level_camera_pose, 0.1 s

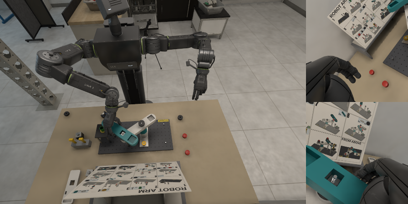R -219 700 325, 22 97 -13, -50 0 -87, 46, tips 13 11 105, 18 69 105, 3 69 105, -10 69 102, -23 68 91. L 214 610 492, 0 100 0, 20 0 98, 51, tips 13 -8 105, 20 -71 105, 5 -71 105, -8 -34 55, -18 -33 50. Base. Camera 899, -2 81 59, 100 3 0
R445675331522597487450500413046t500500500i500500500m500500500r500500500l500500500 L553652373500600500520500598051t500500500i500500500m500500500r500500500l500500500 B500500500

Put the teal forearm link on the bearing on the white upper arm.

R445677331522597487450500413031t502536489i499480496m500491498r500496500l500496500 Li500499500m500499500
